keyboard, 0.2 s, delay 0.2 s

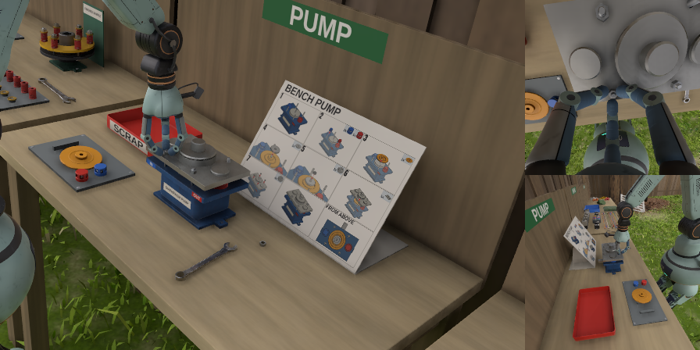R -147 616 1217, 9 100 0, 11 -1 -99, 14, tips 0 -15 147, 13 7 147, -13 7 146. Base. Camera 758, 6 48 88, 99 -12 0

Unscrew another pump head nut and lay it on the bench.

> f1 s1 x5 thumb 0 5 0 index -5 -2 0 middle 4 -2 1
